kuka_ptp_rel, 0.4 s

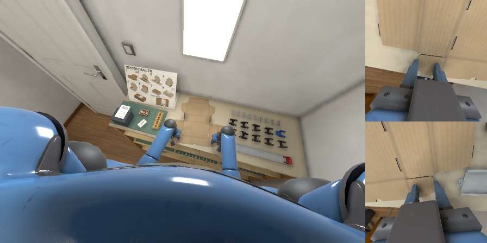R joints -1 -5 92 5 -87 0, 397 -189 865, 0 9 -100, 2 -100 -9, 38. L joints -15 -4 91 6 -85 16, 392 109 865, 0 -10 -100, 1 -100 10, 37. Torso joints 845. Base. Head 9 63. Camera 93 9 1750, 45 7 -89, 15 -99 0

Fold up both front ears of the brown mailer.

R: PTP_REL {A1 -1.68, A2 -0.41, A3 5.10, A4 0.00, A5 -4.52, A6 2.22}
R: GRIP(36.5)
L: PTP_REL {A1 -1.62, A2 -0.15, A3 4.82, A4 -0.18, A5 -4.36, A6 2.20}
L: GRIP(35.7)
